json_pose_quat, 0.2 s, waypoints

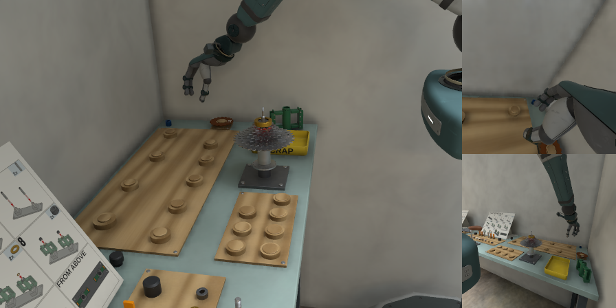R 717 -214 132, 23 17 -96, 78 -62 8, 46, tips 15 16 125, 24 77 125, 7 77 125. Base. Camera 329 951 533, 22 -87 -44, -97 -22 -5
{"arm": {"position": [0.717, -0.214, 0.132], "rotation": [0.025, -0.889, -0.435, -0.140], "gripper": 0.046, "thumb": [0.015, 0.016, 0.125], "index": [0.024, 0.077, 0.125], "middle": [0.007, 0.077, 0.125]}, "base": [0.000, 0.000, 0.000]}

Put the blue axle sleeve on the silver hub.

{"arm": {"position": [0.750, -0.246, 0.101], "rotation": [0.016, -0.895, -0.420, -0.151]}}
